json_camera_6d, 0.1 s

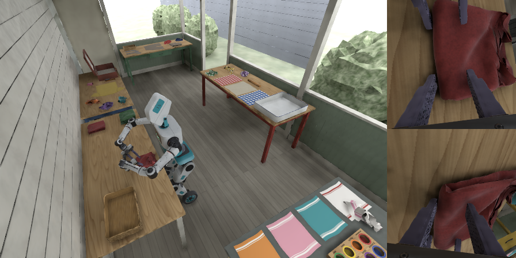R -593 317 1975, 64 70 33, 75 -66 -5, 49. L -548 379 1897, 31 28 91, 74 -67 -5, 52. Base. Camera 1506, -5 -77 -64
{"right": {"position": [-0.593, 0.317, 1.975], "rotation": [-0.180, -0.277, 0.944, 0.746, -0.663, -0.052], "gripper": 0.049}, "left": {"position": [-0.548, 0.379, 1.897], "rotation": [-0.591, -0.691, 0.416, 0.745, -0.665, -0.049], "gripper": 0.052}, "base": [0.000, 0.000, 0.000]}

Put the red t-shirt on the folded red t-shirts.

{"right": {"position": [-0.590, 0.318, 1.979], "rotation": [-0.182, -0.271, 0.945, 0.749, -0.661, -0.045], "gripper": 0.039}, "left": {"position": [-0.543, 0.381, 1.901], "rotation": [-0.584, -0.695, 0.420, 0.748, -0.661, -0.054], "gripper": 0.041}, "base": [0.000, 0.000, 0.000]}
